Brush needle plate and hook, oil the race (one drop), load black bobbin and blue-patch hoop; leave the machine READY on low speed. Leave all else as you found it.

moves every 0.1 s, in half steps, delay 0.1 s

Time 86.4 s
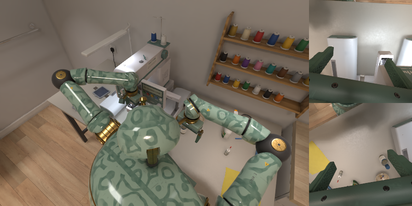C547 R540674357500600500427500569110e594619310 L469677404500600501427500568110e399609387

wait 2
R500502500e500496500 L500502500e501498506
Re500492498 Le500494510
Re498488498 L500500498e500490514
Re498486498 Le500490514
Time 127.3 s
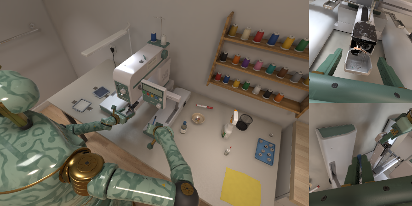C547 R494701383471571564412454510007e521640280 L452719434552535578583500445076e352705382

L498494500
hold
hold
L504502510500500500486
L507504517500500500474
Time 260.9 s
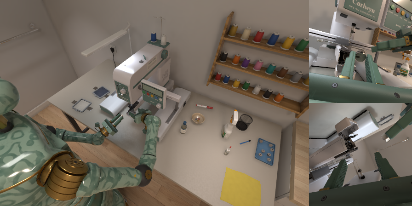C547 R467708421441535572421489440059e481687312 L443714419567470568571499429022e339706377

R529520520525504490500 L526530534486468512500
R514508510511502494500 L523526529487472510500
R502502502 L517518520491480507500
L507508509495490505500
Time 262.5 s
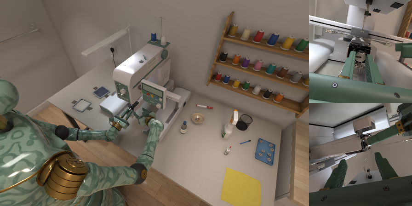C547 R471711424443530577420500440059e478689314 L453719434554482582584503446022e359700375

hold
hold
L500500502
L503500504
L505498505
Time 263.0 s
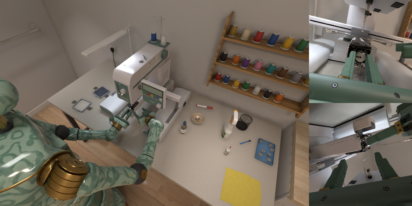C547 R471711424443530577420500440059e478689314 L454719435554482582584503446022e360699376

L505500505
L503500506
L503500506
hold
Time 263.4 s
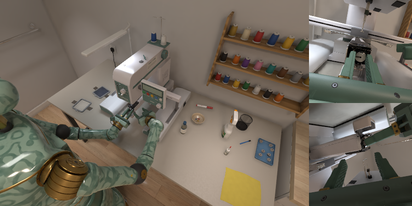C547 R471711424443530577420500440059e478689314 L455719436554482582584503446022e361698376

L501502504
L501504504494500503500
L500500498500500500500
hold
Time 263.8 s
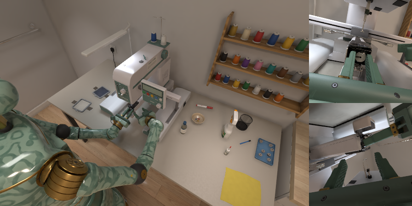C547 R470711424443530577420500440059e478689314 L455719437554482583584503446022e362698376

hold
hold
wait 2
L496500499
L493500497498500498500
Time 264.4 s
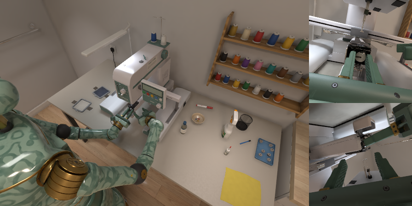C547 R471711424443530577420500440059e478689314 L455719436554482582584503446022e361698376

hold
hold
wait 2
L502502502
L503504504500500502500
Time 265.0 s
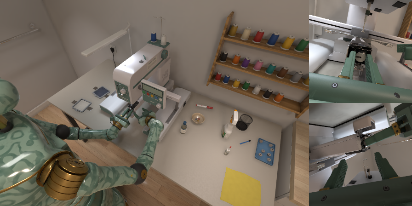C547 R471711424443530577420500440059e478689314 L454719436554482583584502446022e361698376

L503504504500500502500
L500500500500500500500
hold
hold
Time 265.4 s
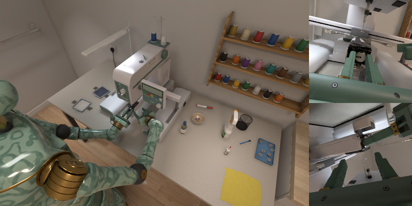C547 R471711424443530577420500440059e478689314 L455719436554482582584503446022e361698376

hold
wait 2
L500500498
L497502496
hold
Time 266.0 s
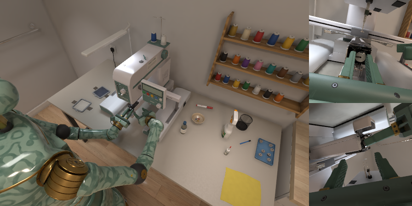C547 R471711424443530577420500440059e478689314 L454719436554482582584503446022e361698376

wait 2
L500500500
L503500504498500500500
L503502506
L503502504
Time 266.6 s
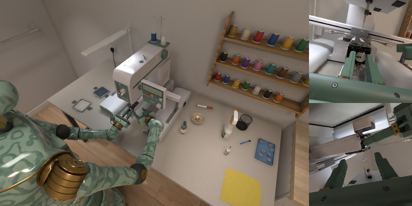C547 R471711424443530577420500440059e478689314 L455719436554482583584502446022e362698376

L500500500
L500502502496500501500
hold
hold
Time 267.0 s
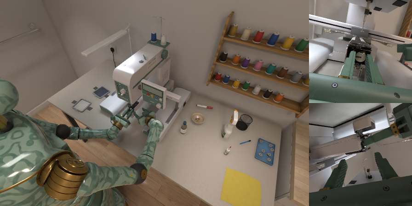C547 R471711424443530577420500440059e478689314 L455719436554484583584502446022e361698376

hold
hold
L496502501500502502500
L494502499
L492500499
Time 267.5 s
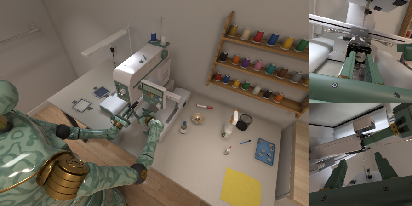C547 R471711424443530577420500440059e478689314 L455719436555484582583503445022e360699376

L494500499502498500500
L494500501
hold
hold
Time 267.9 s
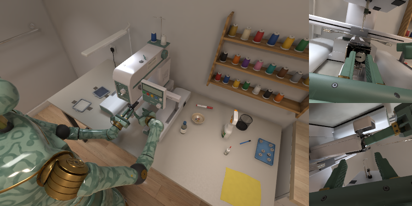C547 R471711424443530577420500440059e478689314 L455719436554483582584503445022e361699376

L497500505
L499500508
hold
L497502509
L498500500
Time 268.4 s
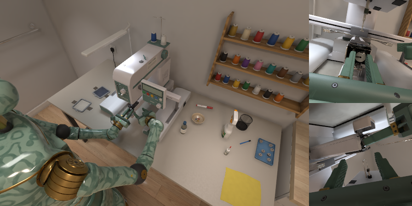C547 R471711424443530577420500440059e478689314 L455719436554483582584503445022e361698376

hold
hold
hold
hold
hold
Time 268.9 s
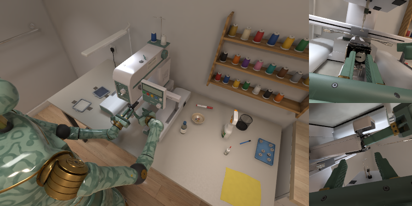C547 R471711424443530577420500440059e478689314 L455719436554483582584503446022e361698376

L496498499500500498500
L491498497502500498500
L491498497
hold
hold
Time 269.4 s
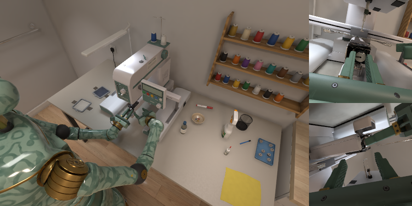C547 R471711424443530577420500440059e478689314 L454719436554482582584503446022e360699376

hold
hold
L504498501
L507498503
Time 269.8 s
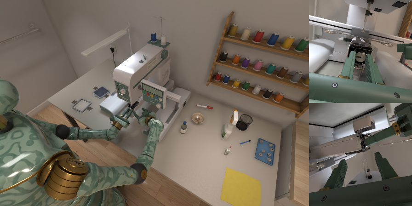C547 R471711424443530577420500440059e478689314 L454719436554482582584503446022e361699376

L505500503
L503502504498498500500
L500502502494498501500
L500502502490500504500
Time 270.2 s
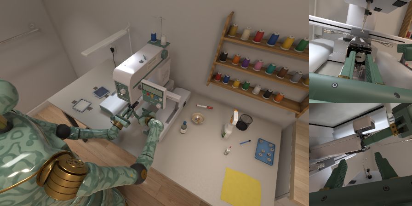C547 R471711424443530577420500440059e478689314 L455719437553485583584502446022e362698376

L500502502489500508500
L501500504489500508500
L501498504489502506500
L503496504491502505500
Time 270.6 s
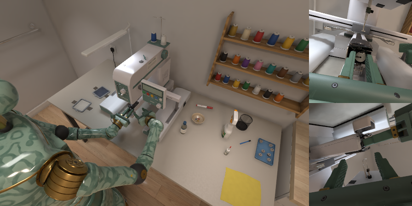C547 R470711424443530577420500440059e478689314 L455719437554495584584502446022e358700375

L503496506495500505500
L500500500502500500500
hold
hold
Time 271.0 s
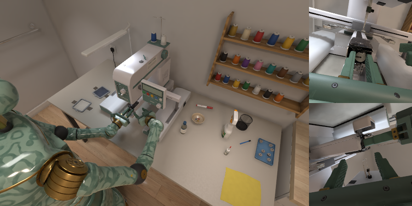C547 R471711424443530577420500440059e478689314 L455719437554495584584502446022e358700375

L500498500498500500500
hold
hold
L500498498
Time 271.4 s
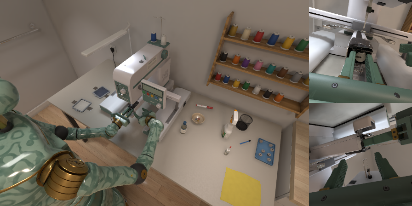C547 R471711424443530577420500440059e478689314 L455719437554496584584502446022e358700375

L500498498500498502500
L500498498499498504500
L500498500
L502498502
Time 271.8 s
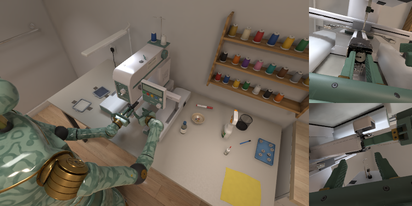C547 R471711424443530577420500440059e478689314 L455719437554498584584503446022e358700374

L503498504498500500500
L503498504
hold
hold
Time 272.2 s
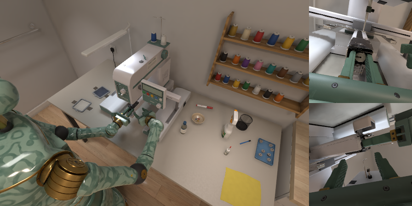C547 R471711424443530577420500440059e478689314 L455719438554499584584503447022e358700375

L500498500
L503498504
L505498507
L507498509
L508498511
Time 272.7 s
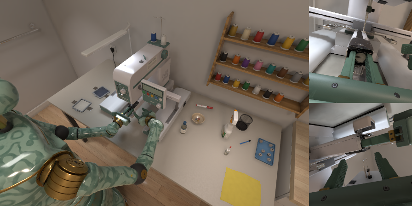C547 R470710424443530577420500440059e478689314 L456719438553499585585503447022e359699375

hold
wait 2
L505498505
L502498502500500500510
L502498500500500500506
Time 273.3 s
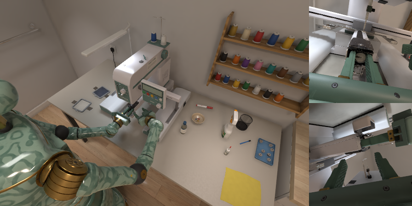C547 R470711424443530577420500440059e478689314 L456719439553499585585503447027e359700375

L502498500
hold
L502498498
L496498490496502501500
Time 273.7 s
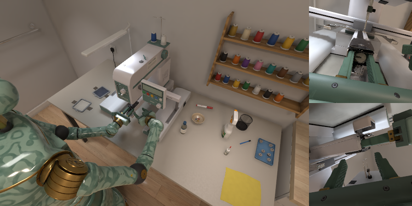C547 R471711424443530577420500440059e478689314 L456719439553499585585503447028e359700375

L489498479492502499489
L477504469486500504500
L469506470481500511493
L470506474481500511500e464518479
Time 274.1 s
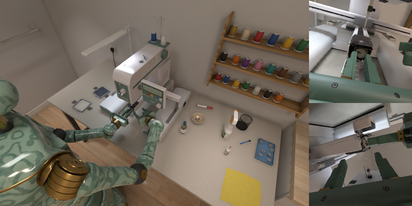C547 R471711424443530577420500440059e478689314 L451720432553512584584500446010e353704370

L477506479485500508500e473512494
L488504488493500505500e486504498
hold
L500500498
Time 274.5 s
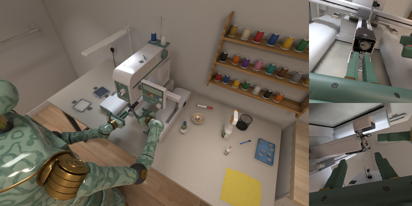C547 R471711424443530577420500440059e478689314 L448721430553517583584501446010e349705369

hold
L500502500500500500503
L500516502500500500503
L500532502500500500487
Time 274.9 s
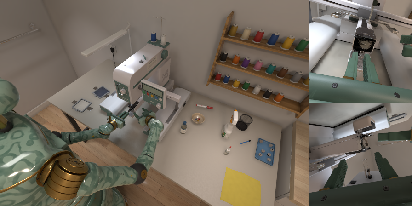C547 R471711424443530577420500440059e478689314 L448722430553517583584501446013e349705369

L501538508
L506532513
L511514517
L511494519
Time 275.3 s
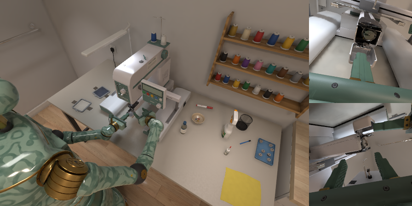C547 R471711424443530577420500440059e478689314 L450729433553517583584501446000e352704371

L506480513
L501474504
L495472495
L492472489
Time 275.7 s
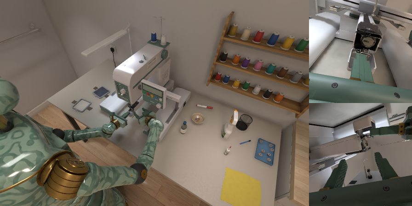C547 R471711424443530577420500440059e478689314 L451725435553518583584501446000e352704372

L497476494
L505480507
L511490519500500498500
L511496519
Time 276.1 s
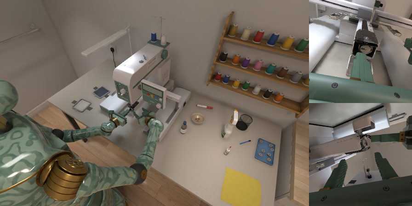C547 R470710424443530577420500440059e478689314 L451720435553517583584500446000e353703372

L513498520
L514502522
L508506515
hold
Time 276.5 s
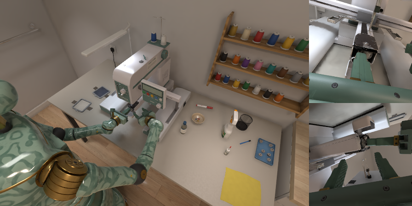C547 R470710423443530577420500440059e478689314 L453719437553517583584500446000e354702374

hold
L500508498
L493510483
L485510468
L480502461
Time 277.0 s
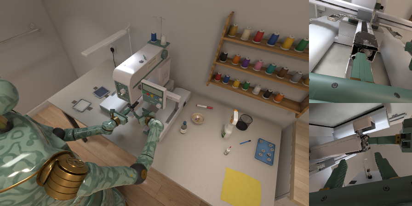C547 R471711424443530577420500440059e478689314 L451721434553517583584500446000e352704371

L480502465
L486504474
L492502487
hold
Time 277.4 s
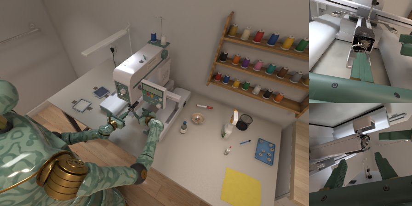C547 R471711424443530577420500440059e478689314 L448721428553518583584500446000e349706367

hold
R503504477493506497500 L500522498
R507510454485510494497 L501548496
R509518428476516492500 L503568491
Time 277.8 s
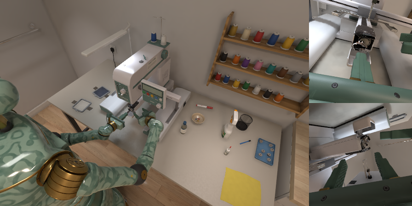C547 R471712421446534577418499443059e480689307 L448725428553517583584500446000e349705367

R510522407470520490496 L505576495e522490513
R509522399468522489500 L514556512e532484525
R511522399468522489497 L521526529
R512522397468522489500 L514494522
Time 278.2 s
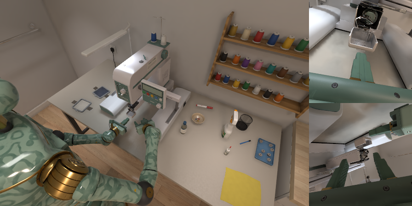C547 R474717398464557574409495460051e489682285 L451738431553517583584500447000e356702372

R512524395468524489497 L501468506
R510524393466524487500 L495452497
R512522395466522487500 L495448497
R514524397466522489500e510452444 L498452502
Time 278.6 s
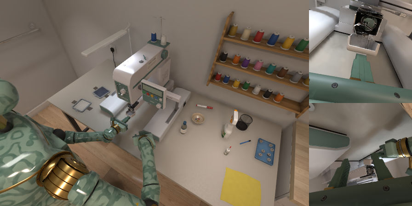C547 R476722374483577562402496478048e493670269 L450730430553518583584500446000e353704371

R513522401468522489496 L503454508
R512516421474518490500 L506460513
R508512446481512495500 L508468515
R506508473490506498500 L508480513
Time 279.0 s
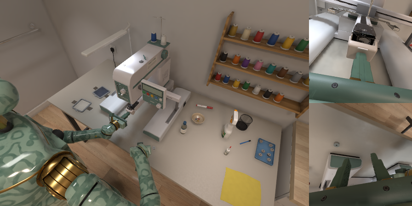C547 R478725357496588548400500492044e495661261 L452722433553518583584500446000e353703372

R502502490 L505488509
L505488507
hold
hold
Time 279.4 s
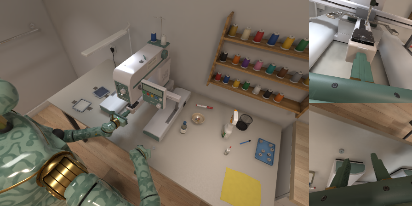C547 R478725355497588547400500493044e495661261 L452720433553518583584500446000e353703372

hold
L495490495502500500510
L487486484502500500522
L479490471
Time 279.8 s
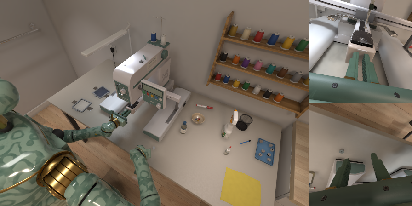C547 R479725355497588547400500493044e495661261 L451719431553518583584500446022e352704371

L476488465500500500508
L479488469
L484490476
L492494487
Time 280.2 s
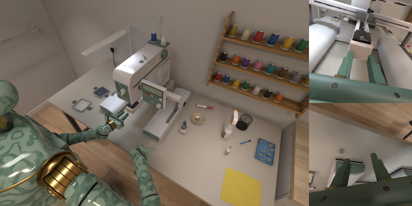C547 R479725355497588547400500493044e495661261 L447716425553518583584501446030e347706366

L497498494
R500500500
hold
L496500501498500498500
L479504507489500494500
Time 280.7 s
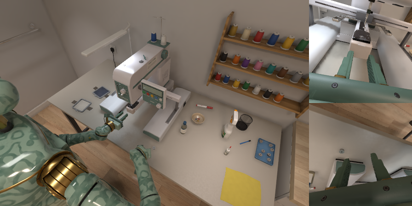C547 R479725355497588547400500493044e495661261 L446716424553518583584500446030e346707366

L456508515478500487505
L430512521465498481500
L413514526456498476507
L405516529454498475500
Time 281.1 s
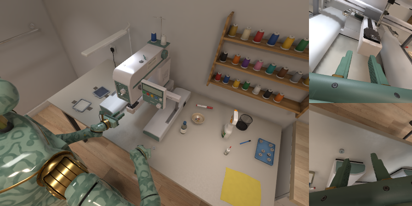C547 R479725355497588547400500493044e495661261 L432719428555531577583475450039e333709365

L403516529451498473500
L405514527449498473500
L405514525450496475504
L405516525450494477500
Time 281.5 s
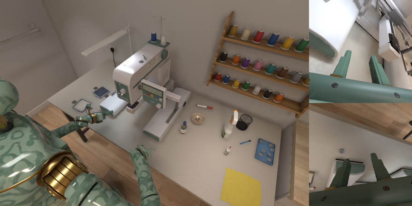C547 R479725355497588547400500493044e495661261 L411722435561546564576443468043e312707369

L405518525448492480500
L405516527447490484500
L403516525448488488500
L402516523446486488500e419444537
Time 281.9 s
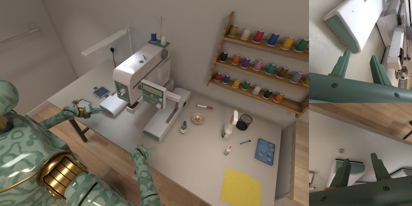C547 R479725355497588547400500493044e495661261 L392725440564558550569428496043e292698377

L404518523446486490500e423436536
L403516525446484492500e427428540
L403516525446482492500e433424539
L402516523446482494500e445426535
